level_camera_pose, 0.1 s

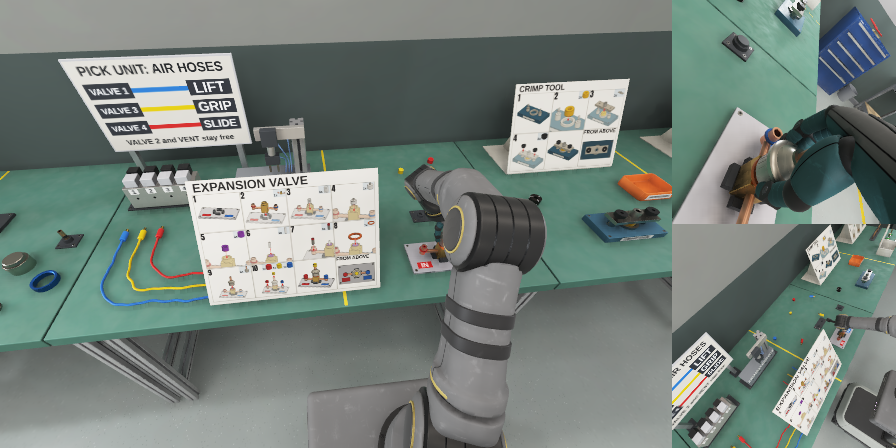R 293 586 501, -1 100 1, 99 1 -14, 29, tips 13 18 104, 18 58 105, 3 59 106. Base. Camera 655, 0 72 69, 100 0 0
R573647375499600501599501486029t500500500i500500500m500500500 B500500500

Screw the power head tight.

R573646375500600500581500442014t502517496i499491498m501493498
